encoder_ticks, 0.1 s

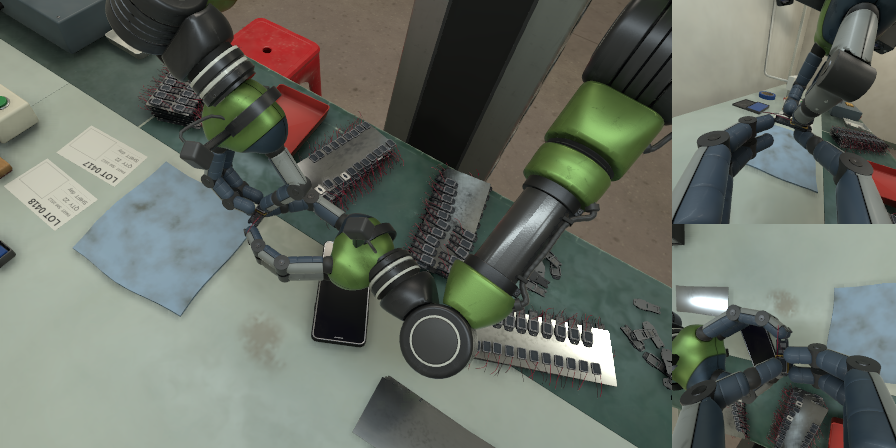R joints -6 -12 108 55 -89 82, 411 -62 170, 18 28 -94, 22 -95 -24, 3, tips 0 -11 128, 12 8 130, -12 11 131. L joints -6 5 54 83 -105 -25, 418 -51 156, 29 -96 -5, -95 -29 12, 21, tips 0 19 146, 12 -19 147, -12 -18 147. Torso joints 747. Camera 637 151 621, -49 -25 -84, -56 82 9
1984,1917,3275,2671,1033,2979,3,0,-11,128,12,8,130,-12,11,131,1977,2101,2664,2994,848,1769,21,0,19,146,12,-19,147,-12,-18,147,747

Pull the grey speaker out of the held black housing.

1982,1916,3269,2670,1039,2974,0,0,-8,127,12,8,130,-12,7,129,1976,2105,2654,2994,849,1763,20,0,20,146,12,-18,147,-12,-18,147,742
